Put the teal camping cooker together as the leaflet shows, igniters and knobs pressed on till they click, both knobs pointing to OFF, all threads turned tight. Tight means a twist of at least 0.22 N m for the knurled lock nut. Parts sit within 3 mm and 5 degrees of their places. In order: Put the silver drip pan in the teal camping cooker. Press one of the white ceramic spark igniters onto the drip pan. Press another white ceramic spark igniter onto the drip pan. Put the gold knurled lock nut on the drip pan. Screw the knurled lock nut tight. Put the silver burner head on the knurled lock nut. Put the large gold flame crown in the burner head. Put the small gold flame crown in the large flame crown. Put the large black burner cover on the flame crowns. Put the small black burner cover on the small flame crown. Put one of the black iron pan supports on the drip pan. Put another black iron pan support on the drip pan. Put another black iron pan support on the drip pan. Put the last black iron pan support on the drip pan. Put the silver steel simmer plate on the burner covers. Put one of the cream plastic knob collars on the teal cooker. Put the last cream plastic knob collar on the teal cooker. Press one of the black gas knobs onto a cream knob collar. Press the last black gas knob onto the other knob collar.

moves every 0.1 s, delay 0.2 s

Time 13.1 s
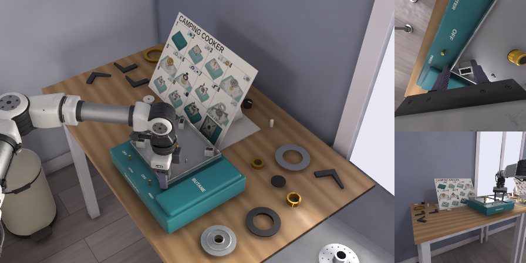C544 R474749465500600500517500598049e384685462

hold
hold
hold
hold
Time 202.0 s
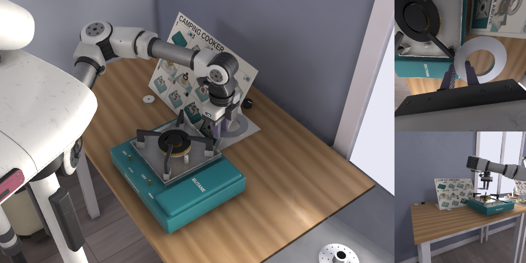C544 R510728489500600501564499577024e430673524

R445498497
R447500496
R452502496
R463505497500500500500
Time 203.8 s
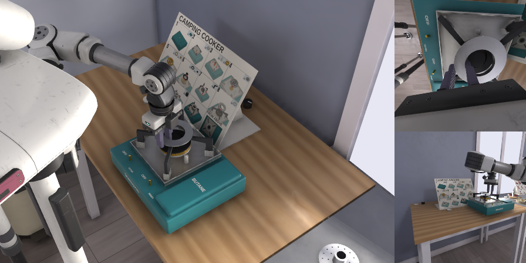C544 R473733486499600502564499577024e392675524

hold
R500500500500500500512
hold
hold
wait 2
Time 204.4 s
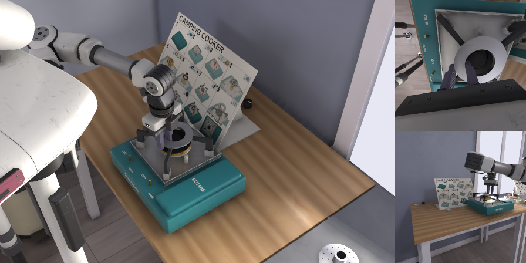C544 R473734486499600501564499577024e392676524

hold
hold
hold
R500489501
R498480506500501500500e496495497
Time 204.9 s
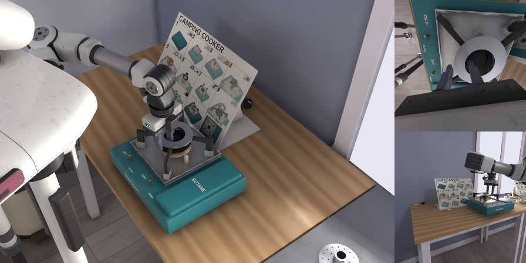C544 R473734486500600502564499577036e392676524

R493482523501504501500e484500496
R487492541501507502527e473509495
R484498553501509502500e468511493
R483500555502510502500e470510492
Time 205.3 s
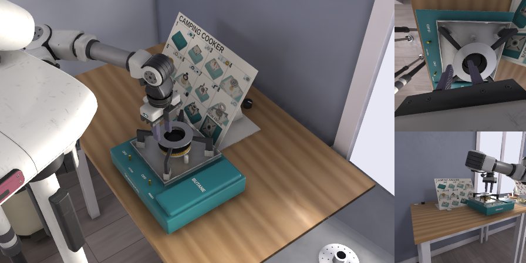C544 R470728494499600503568499574036e386676523

R483500555502510502500
R483500555502509502500
R483500555502509501500
R483500555502510501500
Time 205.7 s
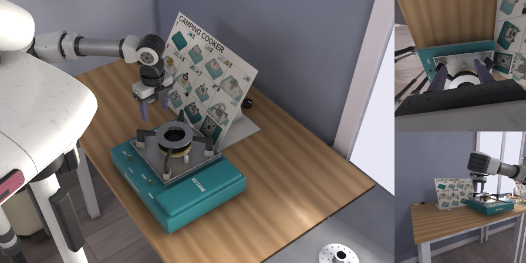C544 R462728517497600504577500564063e375680519

R483500555503510502500
R483500555503510502500
R483500555503509501500
R484500555502509501500
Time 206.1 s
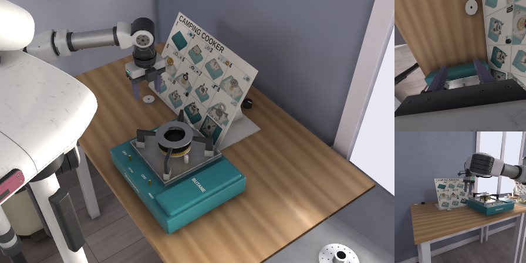C544 R456728537496600507584500554063e371682518

R484500556503510502500
R484501556503510502500
R484500555503510501500
R484500555503509501500
